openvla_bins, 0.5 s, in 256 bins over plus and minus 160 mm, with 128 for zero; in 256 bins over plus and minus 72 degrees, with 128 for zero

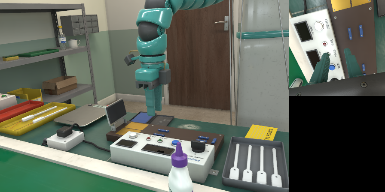R 28 36 712, 5 95 31, 48 -30 83, 31. Camera 374, -7 -95 -29

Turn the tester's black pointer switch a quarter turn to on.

192 158 72 127 129 126 72
